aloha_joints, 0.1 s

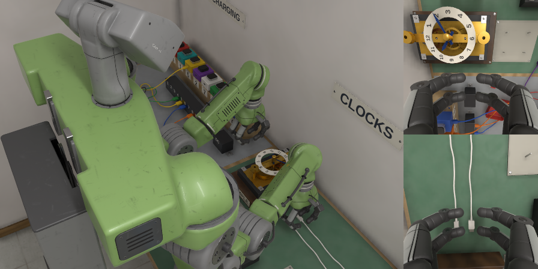R joints -24 11 44 40 129 124 -18, 533 -27 853, -1 -15 -99, -100 3 1, 21, tips 18 -18 131, 18 18 131, -18 18 130, -18 -18 130. L joints 8 1 57 59 109 160 100, 532 264 969, 0 0 -100, -100 2 0, 16, tips 18 16 131, 18 -16 131, -18 -16 131, -18 16 131. Torso joints 754. Base. Camera -126 -585 1966, 36 64 -68, 87 -50 -1
[0.141, 0.017, 0.999, 1.033, 1.906, 2.790, 1.745, 0.13, 0.018, 0.016, 0.131, 0.018, -0.016, 0.131, -0.018, -0.016, 0.131, -0.018, 0.016, 0.131, -0.426, 0.189, 0.776, 0.706, 2.259, 2.157, -0.316, 0.16, 0.018, -0.018, 0.131, 0.018, 0.018, 0.131, -0.018, 0.018, 0.130, -0.018, -0.018, 0.130, 0.754, 0.000, 0.000, 0.000]

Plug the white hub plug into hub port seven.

[0.141, 0.018, 0.998, 1.032, 1.907, 2.791, 1.745, 0.13, 0.019, 0.016, 0.131, 0.018, -0.016, 0.131, -0.018, -0.017, 0.130, -0.018, 0.017, 0.130, -0.432, 0.190, 0.756, 0.708, 2.260, 2.131, -0.294, 0.16, 0.018, -0.018, 0.131, 0.018, 0.018, 0.131, -0.018, 0.018, 0.131, -0.018, -0.018, 0.130, 0.754, 0.000, 0.000, 0.000]
